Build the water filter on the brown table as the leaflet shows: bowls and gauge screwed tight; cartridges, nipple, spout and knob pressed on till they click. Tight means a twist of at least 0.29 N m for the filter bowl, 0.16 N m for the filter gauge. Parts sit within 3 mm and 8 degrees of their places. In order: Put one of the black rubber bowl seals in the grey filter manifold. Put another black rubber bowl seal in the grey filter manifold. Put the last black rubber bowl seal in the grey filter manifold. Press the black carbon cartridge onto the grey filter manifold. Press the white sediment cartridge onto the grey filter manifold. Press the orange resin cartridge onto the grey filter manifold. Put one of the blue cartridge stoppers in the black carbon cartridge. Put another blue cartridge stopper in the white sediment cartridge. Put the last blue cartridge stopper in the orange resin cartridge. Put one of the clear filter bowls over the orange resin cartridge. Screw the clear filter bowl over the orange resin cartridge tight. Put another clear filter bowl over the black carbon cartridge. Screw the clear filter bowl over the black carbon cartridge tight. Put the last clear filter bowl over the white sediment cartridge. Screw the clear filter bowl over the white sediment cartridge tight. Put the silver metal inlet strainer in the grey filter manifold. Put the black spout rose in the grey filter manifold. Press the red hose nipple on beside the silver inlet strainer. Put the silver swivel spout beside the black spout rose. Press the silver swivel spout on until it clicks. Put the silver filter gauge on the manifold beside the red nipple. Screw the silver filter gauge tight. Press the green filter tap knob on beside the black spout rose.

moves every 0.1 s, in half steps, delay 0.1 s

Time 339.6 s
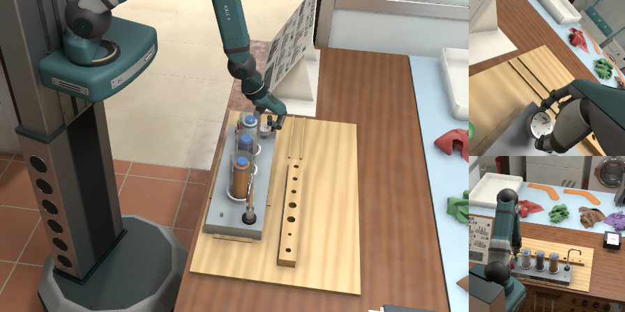C542 R529760566484599500599516496020t506520624i526564625m507545569e479620564

Rt513519496i494484495
Rt511520496i497484495
Rt504499499i497503500
Rt502497499i499505500
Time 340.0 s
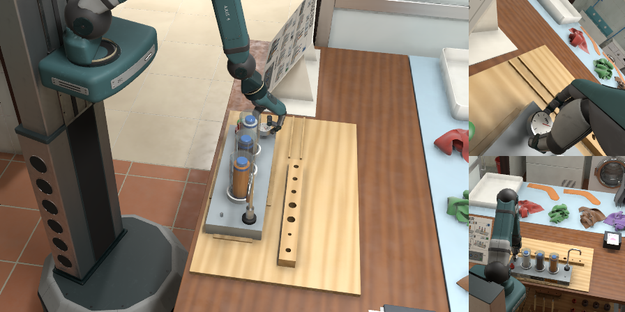C542 R528760566484599500599516496024t517517625i515566624m507545569e479620564

Rt499497499i501505500
Rt493499500i508502500
Rt485502500i514498500
Rt482506500i517494500
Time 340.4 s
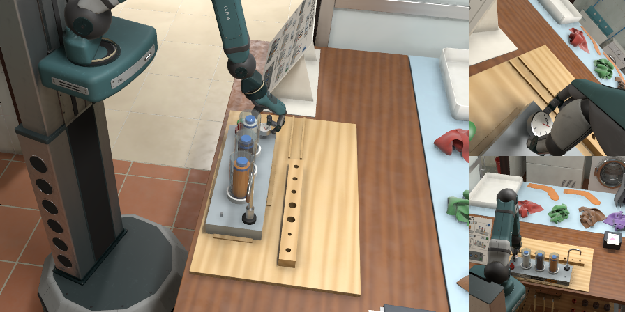C542 R528760566484599500599516496029t515514624i517571625m507545569e478620564

Rt487508500i512493500
Rt497511500i503490499
Rt507516500i495486497
Rt511518499i491483495
